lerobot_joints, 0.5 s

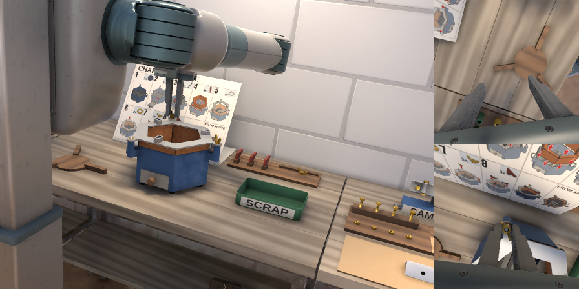R joints 82 17 -87 94 -98 91 68, 596 -11 169, 0 0 -100, 16 -99 0, 19. L joints 104 54 -116 132 -93 74 17, 454 261 187, 0 0 -100, -87 -50 0, 82. Torso joints 752. Base. Camera -647 -620 589, 88 31 -35, 37 -92 11
{"right_j1.pos": 81.5, "right_j2.pos": 16.9, "right_j3.pos": -86.8, "right_j4.pos": 94.2, "right_j5.pos": -98.0, "right_j6.pos": 91.3, "right_j7.pos": 67.6, "right_grip.pos": 15, "left_j1.pos": 104.4, "left_j2.pos": 53.7, "left_j3.pos": -115.6, "left_j4.pos": 131.9, "left_j5.pos": -93.3, "left_j6.pos": 73.9, "left_j7.pos": 16.6, "left_grip.pos": 64, "t1.pos": 751.9, "forward.pos": 0.0, "left.pos": 0.0, "turn_left.pos": 0.0}

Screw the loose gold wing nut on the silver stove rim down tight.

{"right_j1.pos": 81.5, "right_j2.pos": 16.9, "right_j3.pos": -86.8, "right_j4.pos": 94.4, "right_j5.pos": -98.3, "right_j6.pos": 91.3, "right_j7.pos": 69.7, "right_grip.pos": 26, "left_j1.pos": 104.3, "left_j2.pos": 53.6, "left_j3.pos": -115.6, "left_j4.pos": 131.9, "left_j5.pos": -93.3, "left_j6.pos": 73.9, "left_j7.pos": 16.6, "left_grip.pos": 64, "t1.pos": 751.9, "forward.pos": 0.2, "left.pos": -0.1, "turn_left.pos": 0.0}
